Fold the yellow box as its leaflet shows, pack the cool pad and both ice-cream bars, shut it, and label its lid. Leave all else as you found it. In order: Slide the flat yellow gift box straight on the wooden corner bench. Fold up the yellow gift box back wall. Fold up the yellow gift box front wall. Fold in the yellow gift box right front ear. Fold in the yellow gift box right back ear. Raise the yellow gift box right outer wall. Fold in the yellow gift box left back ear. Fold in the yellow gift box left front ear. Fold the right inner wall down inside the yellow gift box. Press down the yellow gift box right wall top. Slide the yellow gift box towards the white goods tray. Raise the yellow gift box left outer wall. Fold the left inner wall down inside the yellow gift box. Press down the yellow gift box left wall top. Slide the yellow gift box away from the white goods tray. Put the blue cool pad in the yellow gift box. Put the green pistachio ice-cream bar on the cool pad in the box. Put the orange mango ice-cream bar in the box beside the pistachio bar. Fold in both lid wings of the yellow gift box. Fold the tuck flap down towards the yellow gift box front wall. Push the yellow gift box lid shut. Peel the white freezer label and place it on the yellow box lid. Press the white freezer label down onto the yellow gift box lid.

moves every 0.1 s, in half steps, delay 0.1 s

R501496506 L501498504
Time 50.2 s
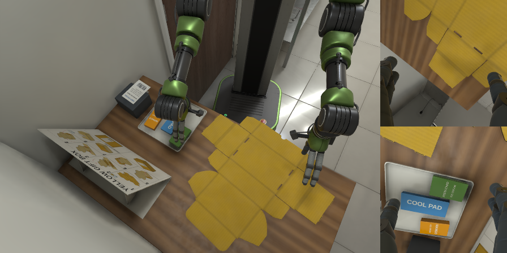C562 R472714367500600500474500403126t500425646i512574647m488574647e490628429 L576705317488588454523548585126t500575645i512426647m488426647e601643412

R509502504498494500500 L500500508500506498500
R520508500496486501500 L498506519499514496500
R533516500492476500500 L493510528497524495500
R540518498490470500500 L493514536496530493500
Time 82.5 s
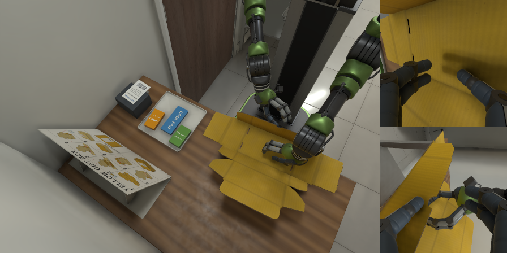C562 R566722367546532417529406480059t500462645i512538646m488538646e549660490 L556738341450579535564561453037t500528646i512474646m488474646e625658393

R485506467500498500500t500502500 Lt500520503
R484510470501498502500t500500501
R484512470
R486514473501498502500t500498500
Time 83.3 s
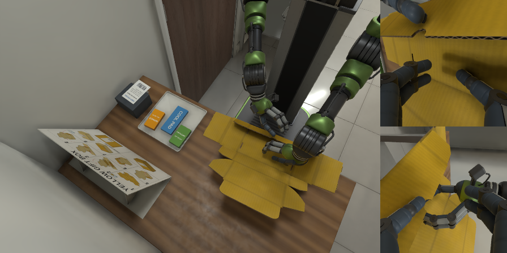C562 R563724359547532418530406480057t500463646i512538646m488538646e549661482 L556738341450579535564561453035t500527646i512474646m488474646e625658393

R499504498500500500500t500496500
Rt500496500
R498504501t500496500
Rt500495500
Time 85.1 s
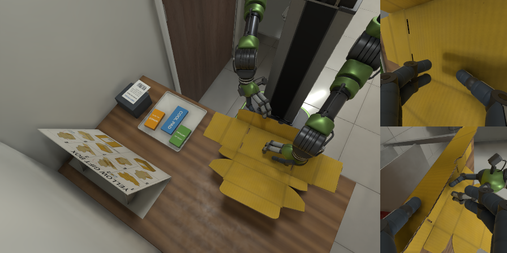C562 R547725381538557427533418453062t500458645i512538646m488538646e554658495 L556738341450579535564561453035t500527645i512474646m488474646e625658393

R475510527
hold
hold
Lt500519503
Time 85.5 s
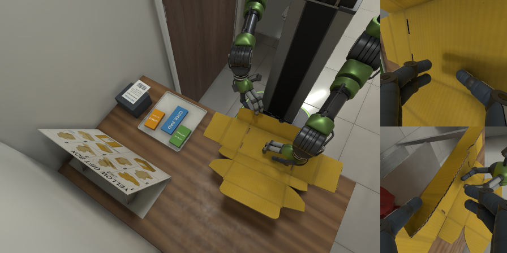C562 R543727386535561429532421448061t500460645i512538646m488538646e555658495 L556738341450579535564561453035t500527645i512474646m488474646e625658393

hold
hold
Lt500519503
hold
R499500498
R499502498
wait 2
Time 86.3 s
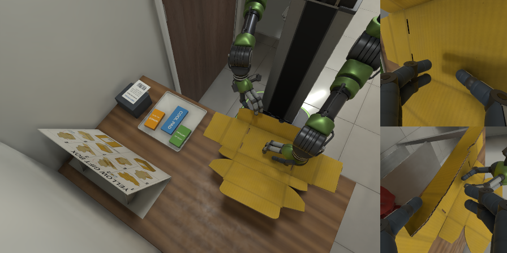C562 R543727385535561429532421448061t500460645i512538646m488538646e555658495 L557738341450579535564561453035t500527645i512474646m488474646e625658393

hold
R486506505503494505500
R471512507503486508500
R458508499503480508500 Lt500519503
R455500484500476507500
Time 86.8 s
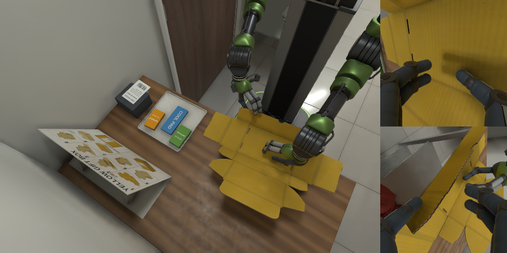C562 R540728386536563431536423448061t500460645i512538646m488538646e556659493 L557738341450579535564561453035t500527645i512474646m488474646e625658393

R461488464497472502500
R472482449494468499500
R487482439492466496500
R504486435492464496500t500501500
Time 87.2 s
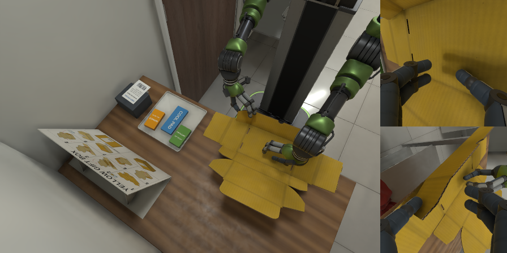C562 R535727381547562437545422456062t500459645i512538646m488538646e553661482 L557738341450579535564561453035t500527646i512474646m488474646e625658393

R519494436494464495500
R534500440494464495500
R548508453493464493500t500502500
R558512465493464493500
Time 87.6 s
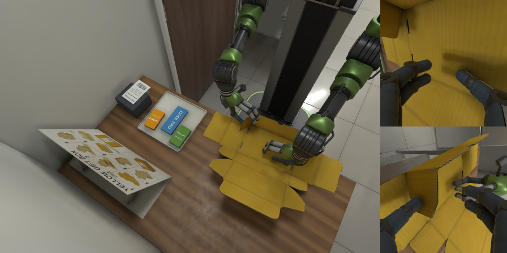C562 R538726371561558446550419469061t500460645i512538646m488538646e547661471 L557738341451580535564561453035t500526646i512474646m488474646e625658393

R567514481496470493500t500502501
R569516494497478495500
R566518508
R557518517
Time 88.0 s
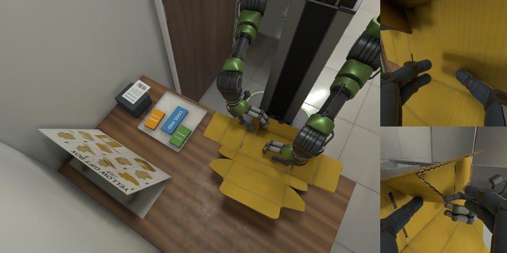C562 R549728367571555455552417480060t500461646i512538646m488538646e546661468 L557738341451579535564561453035t500526646i512474646m488474646e625658393

R540514516
R522508511t500499500
Lt500520502
R504502502
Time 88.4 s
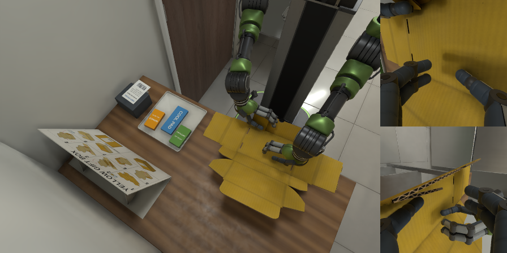C562 R555730370571554456552417481059t500462646i512538646m488538646e547661471 L557738341450579535564561453035t500526646i512474646m488474646e625658393

Rt500499499
hold
hold
R497498499t500499500
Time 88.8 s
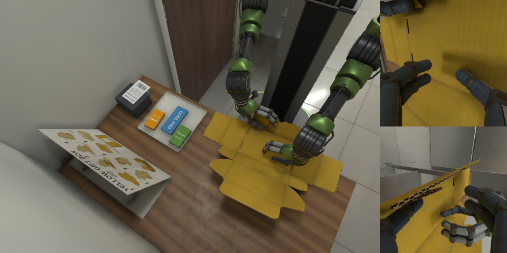C562 R556731370571554456551416481060t500461645i512538646m488538646e547661471 L557738341450579535564561453035t500526646i512474646m488474646e625658393

R486494497500502500500
R471488496501504502500t500499500
R449478496501508502500t500499500
R430472500502512503500
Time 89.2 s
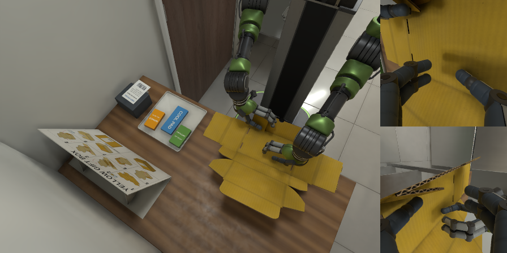C562 R552729369570555455552417480061t500460645i512538646m488538646e547661470 L557738341450579535564561453035t500526646i512474646m488474646e625658393

R419472516502514503500
R415476528503514505500 Lt500521502
R410484517504508507500
R402490491504500509500
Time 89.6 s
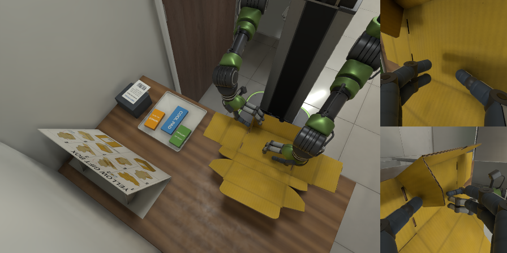C562 R538725372566557451552418474061t500460645i512538646m488538646e547661471 L557738341450579535564561453035t500527646i512474646m488474646e625658393

R391494458506494513500
R386498439509488513500
R395498434509488513500 Lt500520502
R410498443508490512500
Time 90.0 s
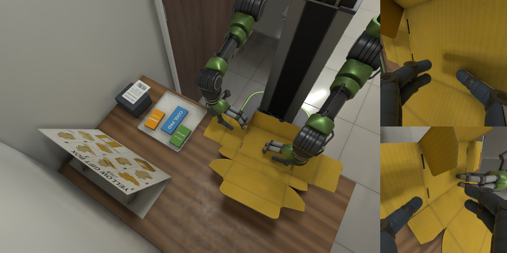C562 R520724364564563456558423474061t500460645i512538646m488538646e538659456 L556738341451579535564561453035t500527645i512474646m488474646e625658393

R442498464506494508500
hold
R492500496
hold
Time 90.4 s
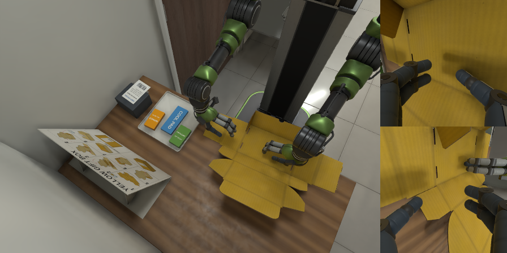C562 R512724360563566459562426474061t500460645i512538646m488538646e533657449 L556738341451579535564561453035t500527645i512474646m488474646e625658394

hold
hold
R490508492503500505500
R480518485505500511500
R470530477508502516500
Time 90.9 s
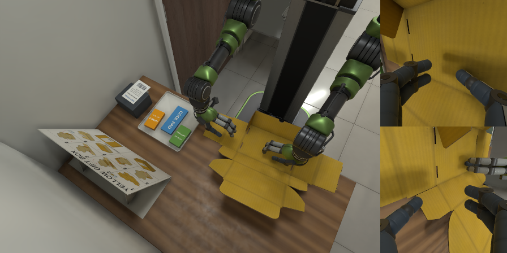C562 R511725359562567460563427473061t500460645i512538646m488538646e532656447 L556738341450579535564561453035t500527645i512474646m488474646e625658394

R466538475511502519500
R469542480508502516500
R479542490506500513500
R491538501503502508500
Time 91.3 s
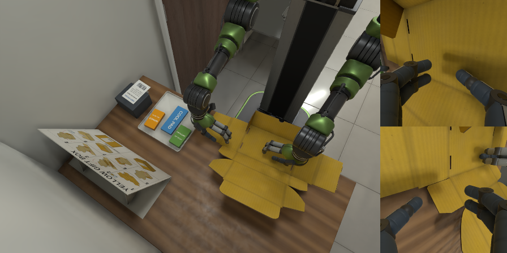C562 R506732355555575463569434470061t500460645i512538646m488538646e529654441 L556738341451579535564561453035t500527645i512474646m488474646e625658394

R500530510 Lt500520503
R506520520501506502500
R511512527500508500500
R513504530500510500500
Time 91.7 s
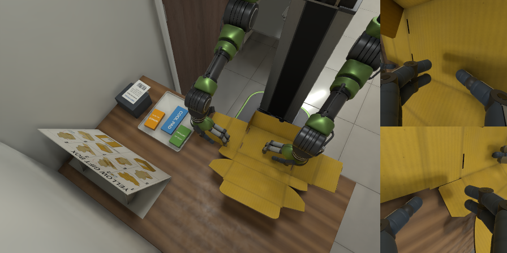C562 R506736357553576463570436468060t500461645i512538646m488538646e530654443 L556738341450579535564561453035t500527645i512474646m488474646e625658394

R516502530500512500500
R515502529
R513502523501508497500t500499501
R507498507499506498500
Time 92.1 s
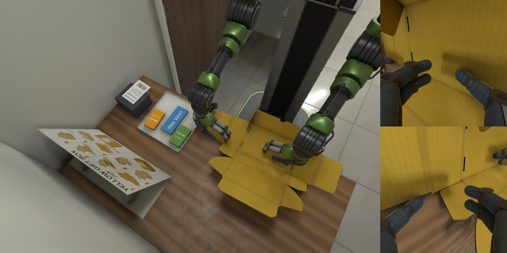C562 R507736361550577459568436464060t500461645i512538646m488538646e534657448 L557738341451579536564561453034t500526645i512474646m488474646e625658394

R503494493496504498500
R498490479493500497500 Lt500522502
R495486475493500497500
R493488478
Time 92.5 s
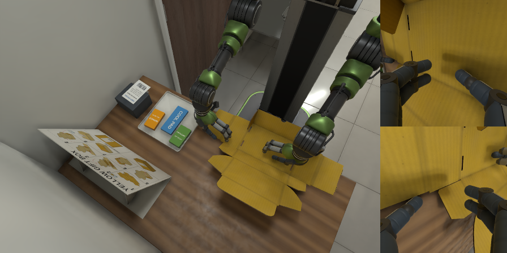C562 R508735360550575457567435465061t500460646i512538646m488538646e533657448 L557738342451579536564561453034t500526645i512474646m488474646e625658394

R495494489497500499500
hold
hold
hold
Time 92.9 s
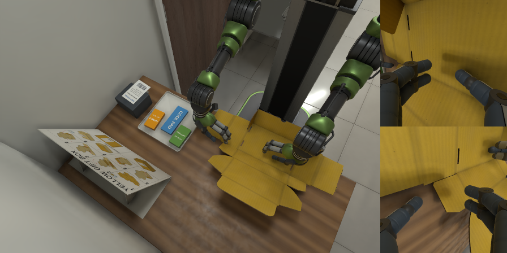C562 R507734358550574455567434466061t500460646i512538646m488538646e533656447 L557738341451579536564561453034t500526645i512474646m488474646e625658394

R502500484498498501500 Lt500523502
R504500466497496502500
R510500447495494503500
R520500440495494503500
